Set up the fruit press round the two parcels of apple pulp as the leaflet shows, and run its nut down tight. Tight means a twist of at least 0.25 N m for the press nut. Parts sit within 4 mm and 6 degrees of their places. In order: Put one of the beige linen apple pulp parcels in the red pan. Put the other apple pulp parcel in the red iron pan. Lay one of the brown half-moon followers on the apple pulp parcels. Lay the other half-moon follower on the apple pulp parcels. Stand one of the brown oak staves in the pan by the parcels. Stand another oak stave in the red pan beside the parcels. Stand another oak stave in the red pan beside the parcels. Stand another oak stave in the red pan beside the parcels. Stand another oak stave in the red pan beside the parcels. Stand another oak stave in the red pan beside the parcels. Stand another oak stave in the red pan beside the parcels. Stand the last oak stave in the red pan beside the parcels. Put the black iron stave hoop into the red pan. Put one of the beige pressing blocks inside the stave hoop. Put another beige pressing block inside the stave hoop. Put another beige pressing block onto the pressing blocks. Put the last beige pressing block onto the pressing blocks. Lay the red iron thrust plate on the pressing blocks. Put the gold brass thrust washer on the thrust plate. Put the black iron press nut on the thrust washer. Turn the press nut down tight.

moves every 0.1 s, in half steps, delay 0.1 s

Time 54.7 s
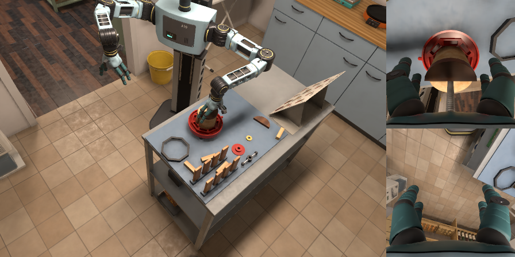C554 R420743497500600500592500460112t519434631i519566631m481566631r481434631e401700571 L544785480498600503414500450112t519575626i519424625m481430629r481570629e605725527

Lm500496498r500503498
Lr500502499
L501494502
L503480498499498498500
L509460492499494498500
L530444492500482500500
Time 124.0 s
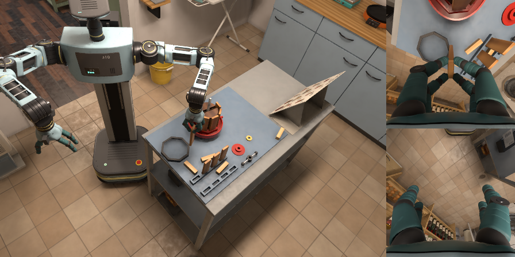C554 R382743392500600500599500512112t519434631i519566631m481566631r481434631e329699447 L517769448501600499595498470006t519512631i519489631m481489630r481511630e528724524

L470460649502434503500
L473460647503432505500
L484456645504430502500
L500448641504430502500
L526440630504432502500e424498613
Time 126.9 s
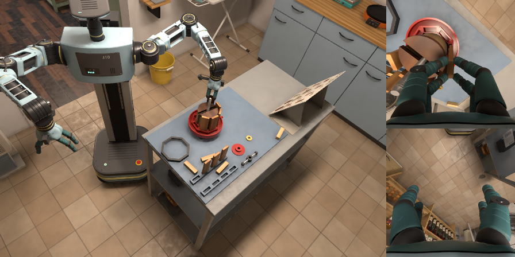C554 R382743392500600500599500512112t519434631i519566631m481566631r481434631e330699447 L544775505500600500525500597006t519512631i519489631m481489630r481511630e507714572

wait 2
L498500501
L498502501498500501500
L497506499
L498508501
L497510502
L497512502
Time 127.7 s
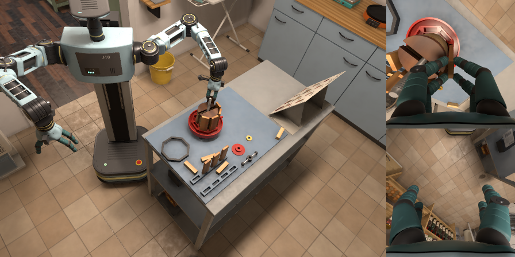C554 R382743392500600500599500512112t519434631i519566631m481566631r481434631e330699447 L544776504500600499525501597006t519512631i519489631m481489630r481511630e507714572

L497512502
L498512501
L498512501
L498512501
L497512502
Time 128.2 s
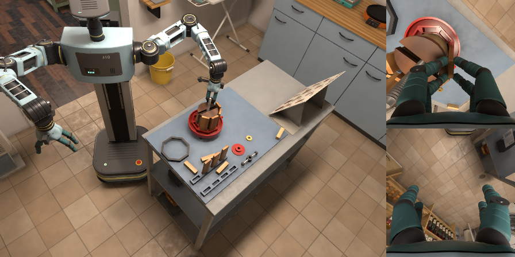C554 R382743392500600500599500512112t519434631i519566631m481566631r481434631e330699447 L544779504500600499525501597006t519512631i519489631m481489630r481511630e507714571

L497512502
L497510502
hold
hold
hold
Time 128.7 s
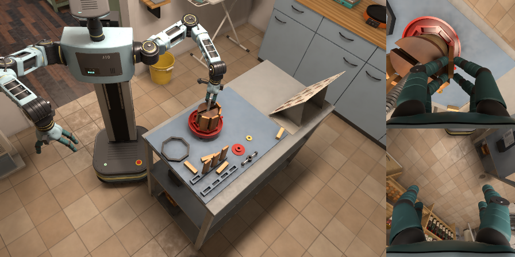C554 R382743392500600500599500512112t519434631i519566631m481566631r481434631e330699447 L544782504500600499525501597006t519512631i519489631m481489630r481511630e508714571

Lt500490496i500516493m500516493r500484493
Lt500496499i500506498m500505498r500495498
Lt500501500i500499500m500499500r500501500
Lt500503500i500497500m500497500r500503500
Lt500505500i500495500m500495500r500505500
Lt500508500i500490499m500492500r500509500
Lt500506500i500492499r500507500
Lr500504500
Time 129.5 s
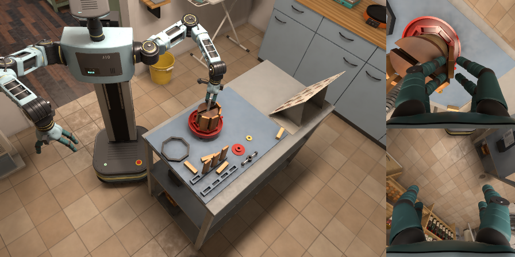C554 R382743392500600500599500512112t519434631i519566631m481566631r481434631e330699447 L544782504500600499525501597021t519519631i519482631m481482631r481519631e508714571

Li500499500
L499496503
L499494503
L499478503497502499500
L500456507497506499500e492504509
L501422518500516500500e488500511
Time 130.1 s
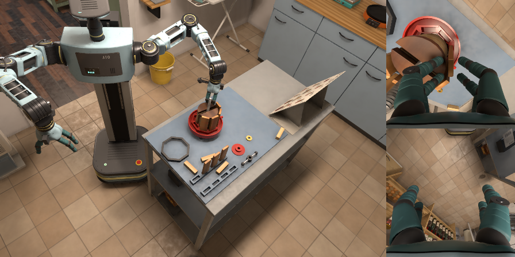C554 R382743392500600500599500512112t519434631i519566631m481566631r481434631e330699447 L544780504500600499526501597025t519521631i519479631m481479631r481521631e507714571

L502392529500530500500e483494514
L507370533502544499500e487490510
L506364522500556500500e499488498
L502394476501566502500e531492469
L497434421501572502500e559496438
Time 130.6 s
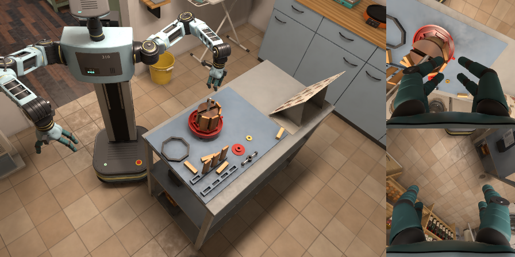C554 R382743392500600500599500512112t519434631i519566631m481566631r481434631e329699447 L545757509500600498550501586025t519521631i519479631m481479631r481521631e504713574

L492482378503578501500e578504411
L489514359502582499500e579510397
L486532354499586498500e574522388
L483538353499590498500
L483538353499590498500
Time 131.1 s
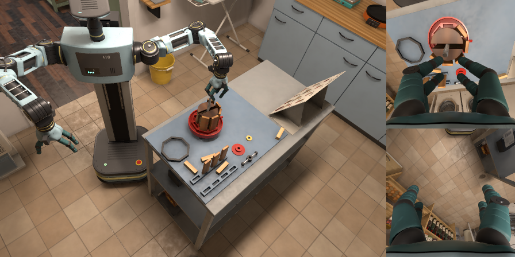C554 R382743392500600500599500512112t519434631i519566631m481566631r481434631e330699447 L544755483499600500590501544025t519521631i519479631m481479631r481521631e518714557

L482540351499590498500
L484540350497590499500
L484542350497588499500
L484540350496586498500
L484540350496582498500
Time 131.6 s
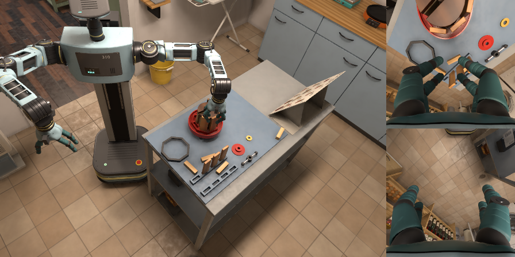C554 R382743392500600500599500512112t519434631i519566631m481566631r481434631e329699447 L542763452499600501598502481025t519521631i519479631m481479631r481521631e528722529

L482538351498576497500
L483542353498570497500
L483554362498562497500
L484568380498552497500
L488576419498536497500
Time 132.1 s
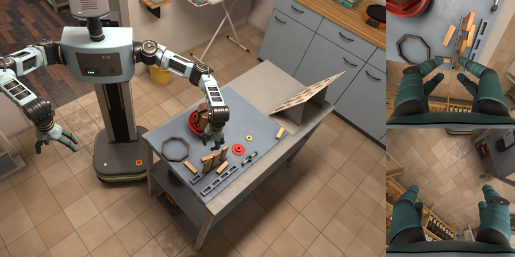C554 R382743392500600500599500512112t519434631i519566631m481566631r481434631e329699447 L539773421498600501576502435025t519521631i519479631m481479631r481521631e522731497

L493572456497522495500
L497550486
L499526498
hold
hold
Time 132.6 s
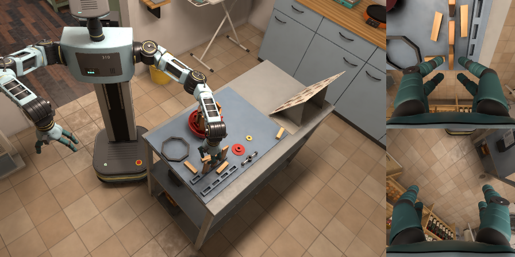C554 R382743392500600500599500512112t519434631i519566631m481566631r481434631e329699447 L538784413500600500567500425025t519521631i519479631m481479631r481521631e517735487

hold
hold
L497518502
L496534500
L496544500
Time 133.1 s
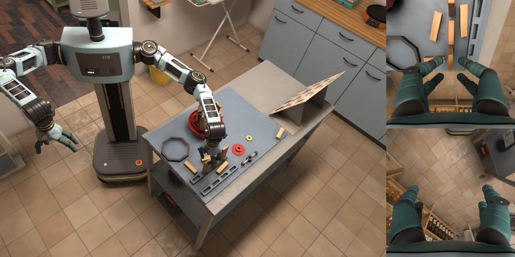C554 R382743392500600500599500512112t519434631i519566631m481566631r481434631e329699447 L538786413500600500567500425025t519521631i519479631m481479631r481521631e517735487

L497538499
L497524502
hold
hold
hold
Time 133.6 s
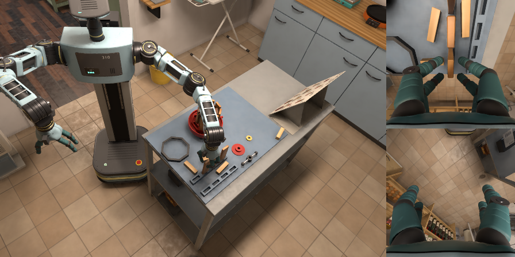C554 R382743392500600500599500512112t519434631i519566631m481566631r481434631e329699447 L538792413500600500567500425025t519521631i519479631m481479631r481521631e516738487

hold
L498498501
hold
Lt500496500i500505500m500504500r500496500
hold
Lt500496500m500504500
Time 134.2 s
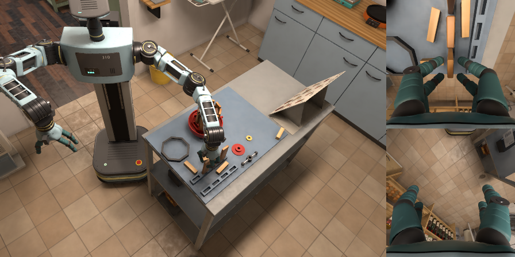C554 R382743392500600500599500512112t519434631i519566631m481566631r481434631e329699447 L538792413500600500567500425022t519519631i519481631m481480631r481519631e516738487

Lt500495500i500505500m500504500r500496500
Li500505500m500504500r500496500
Lt500496500m500504500
Lt500495500i500505500m500504500r500496500
Lt500501500i500501500m500504500r500496500
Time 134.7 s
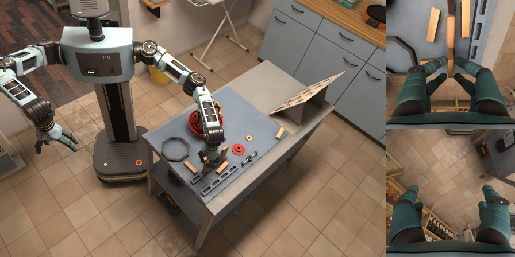C554 R382743392500600500599500512112t519434631i519566631m481566631r481434631e329699447 L538792413500600500567500425010t519513631i519487631m481486631r481514631e516738487

Lt500501500i500500499m500505500r500496500
Lt500496499i500506498m500504499r500497499
Lt500489496i500514494m500512494r500488494
Lt500485494i500522490m500520490r500480490
L497488502t500485493i500523488m500521488r500479489
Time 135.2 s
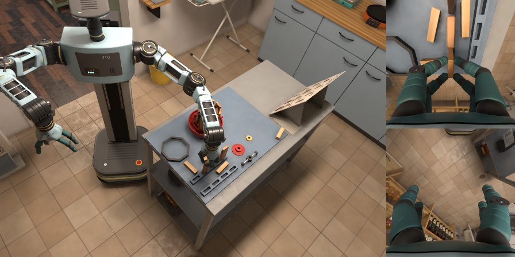C554 R382743392500600500599500512112t519434631i519566631m481566631r481434631e329699447 L538792413500600500567500425007t519512631i519488631m481488631r481512631e516738487

L497472502m500521489
L496448505
L494424510
L486416531498502501500
L472422569501504502500
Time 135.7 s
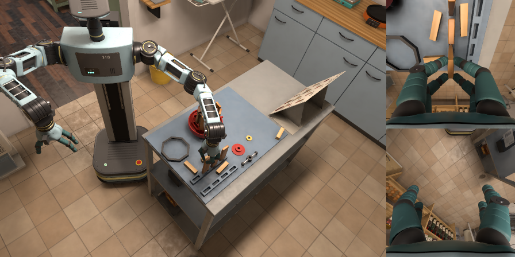C554 R382743392500600500599500512112t519434631i519566631m481566631r481434631e329699447 L537784413501600500567499425006t519511631i519489631m481489630r481512630e517736487

L457440605501506502500
L447458629501506502500
L442472641501506502500
L442478644504508502500
L439480643504508502500
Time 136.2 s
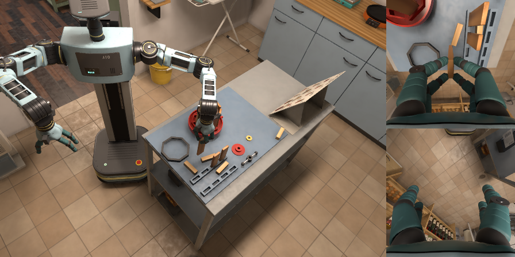C554 R382743392500600500599500512112t519434631i519566631m481566631r481434631e329699447 L529773435501600498564498423006t519511631i519489631m481489630r481511630e526731509

L439482643504508502500e500440633
L439482643502508503500
L442482644503508505500
L447480645503508505500
L458478648504508502500e438456637
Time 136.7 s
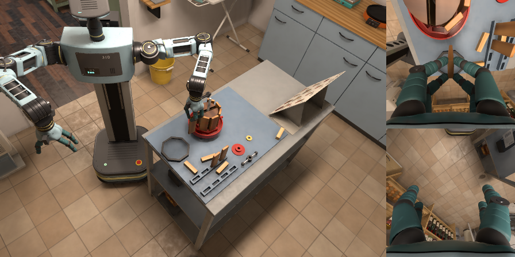C554 R382743392500600500599500512112t519434631i519566631m481566631r481434631e329699447 L517769465501600498559498419006t519511631i519489631m481489630r481511630e526718539

L479472648504510502500
L506468644
L536464636502508503500
L566466624502506503500
L578492596501508502500e440510557
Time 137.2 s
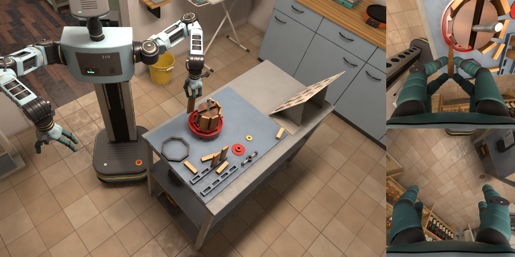C554 R382743392500600500599500512112t519434631i519566631m481566631r481434631e329699447 L518763495501600499554499416006t519511631i519489631m481489630r481511630e509710569

L578536557503506501500
L560570521
L538580499
L519562494
L505534497i500523488m500520490r500480490
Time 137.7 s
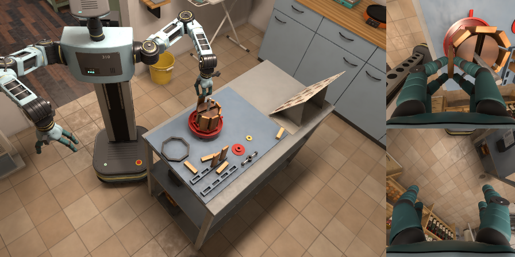C554 R383743392500600500599500512112t519434631i519566631m481566631r481434631e330699447 L531773503499600500551500414006t519511631i519489631m481489630r481511630e503712575

hold
hold
hold
hold
hold
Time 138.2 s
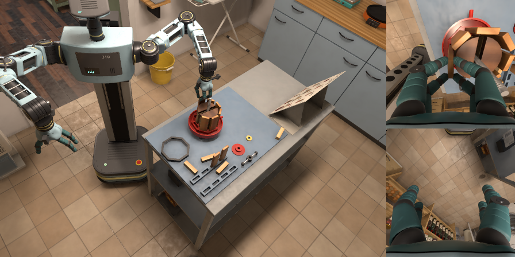C554 R382743392500600500599500512112t519434631i519566631m481566631r481434631e329699447 L531775503500600500551500414006t519511631i519489631m481489630r481511630e504712574

L497502502500502500500
L498504504500504500500
L498508504
L499510503
L498512501
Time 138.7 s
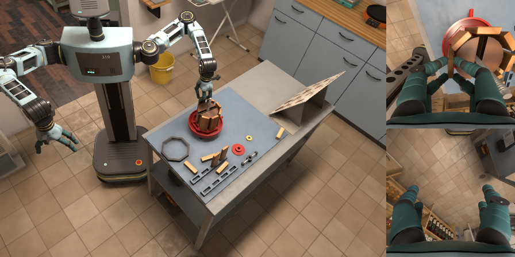C554 R382743392500600500599500512112t519434631i519566631m481566631r481434631e329699447 L531777503500600500550500413006t519511631i519489631m481489630r481511630e504712574

L498512501
L497512502
L497512502
L497512502
L497512502
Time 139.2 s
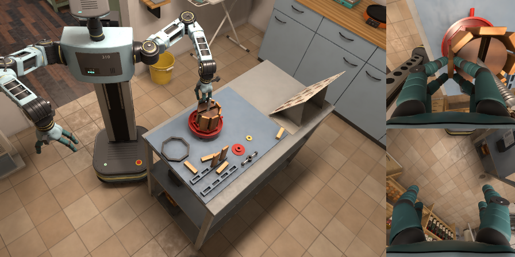C554 R382743392500600500599500512112t519434631i519566631m481566631r481434631e329699447 L531780503500600500550500413006t519511631i519489631m481489630r481511630e505712573

L497512502
L498510501
L498506501
Le503510498
hold
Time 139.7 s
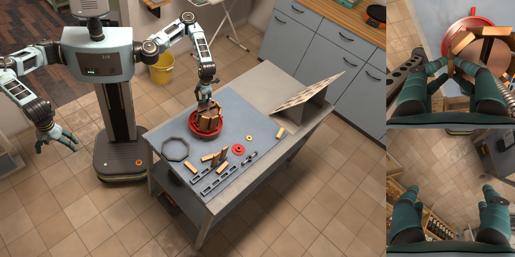C554 R382743392500600500599500512112t519434631i519566631m481566631r481434631e329699447 L531782503500600500550500413006t519511631i519489631m481489630r481511630e505712573

hold
hold
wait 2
Lt500493497i500513494m500510496r500490496
Lt500501500i500499500m500500499r500499500
Lt500502500i500498500m500498500r500502500
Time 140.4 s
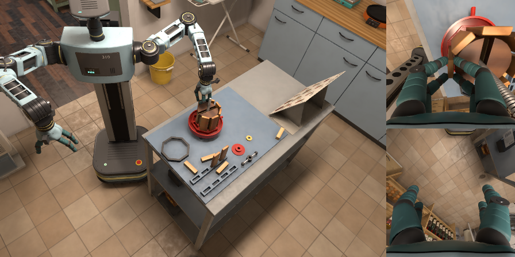C554 R382743392500600500599500512112t519434631i519566631m481566631r481434631e329699447 L531782503500600500550500413007t519512631i519489631m481489631r481512630e505713573

Lt500504500i500496500m500496500r500504500
Lt500508500i500492500m500493500r500508500
Lt500508500i500492500m500492500r500509500
Lt500505500i500494500m500494500r500505500
Lm500497500
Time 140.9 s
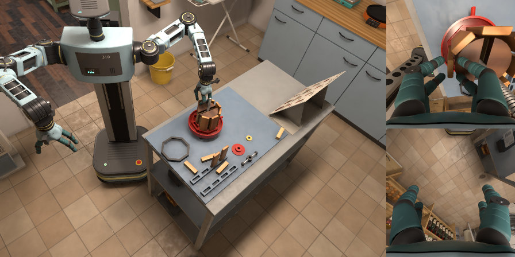C554 R382743392500600500599500512112t519434631i519566631m481566631r481434631e329699447 L531782502500600500550500413024t519520631i519480631m481481631r481520631e505713573

hold
hold
L498488504
L496470505
L490444510
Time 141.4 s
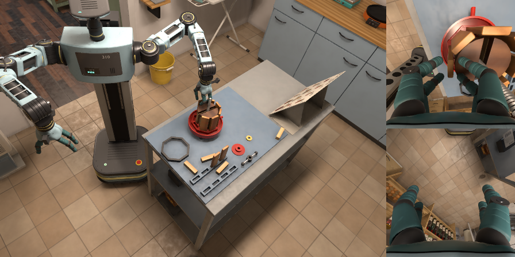C554 R382743392500600500599500512112t519434631i519566631m481566631r481434631e329699447 L531781503500600500550500413026t519521631i519479631m481479631r481521631e505713573

L480414518500498500500
L460412502500496500500
L435432463500494500500e516498484
L422468420500494500500
L423496390501492502500
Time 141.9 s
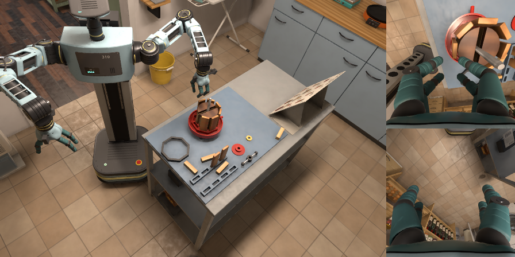C554 R382743393500600500599500512112t519434631i519566631m481566631r481434631e330699447 L524766501500600500552499414026t519521631i519479631m481479631r481521631e502711576

L444514373501492502500
L471520365501490502500
L503520365498490501500
L534518366497490499500
L557514371497490499500
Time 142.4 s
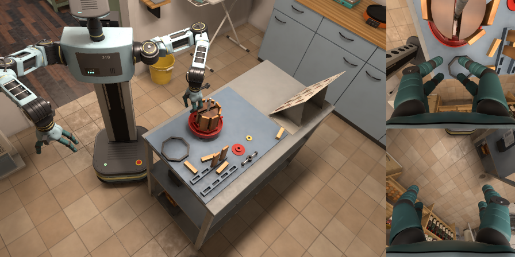C554 R382743392500600500599500512112t519434631i519566631m481566631r481434631e330699447 L517769474500600501557501418026t519521631i519479631m481479631r481521631e520713553

L571512374497490499500
L577512377497490499500
L580512378496490498500
L581512380496490498500
L583512379498492497500e488544362
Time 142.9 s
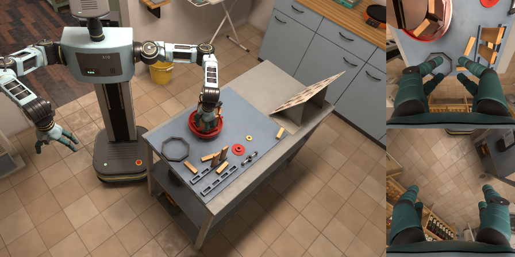C554 R382743392500600500599500512112t519434631i519566631m481566631r481434631e329699447 L533771447499600501563502422026t519521631i519479631m481479631r481521631e528724526

L577522385498492497500e475536360
L572536392
L555554415499494494500
L533564449
L515556478
